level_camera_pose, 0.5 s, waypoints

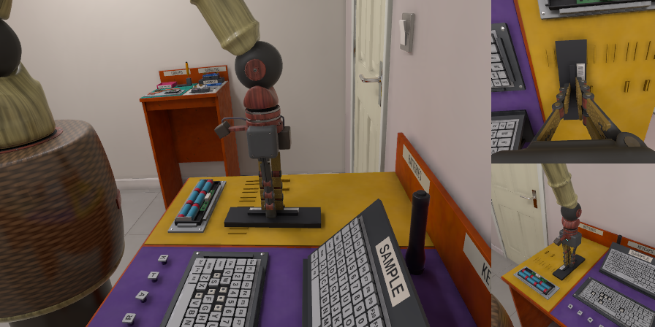R 14 363 629, 0 100 0, 19 0 98, 12. Camera 394, -4 39 92, 99 11 0
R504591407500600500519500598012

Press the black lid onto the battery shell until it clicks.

R504588407500600500518500598000
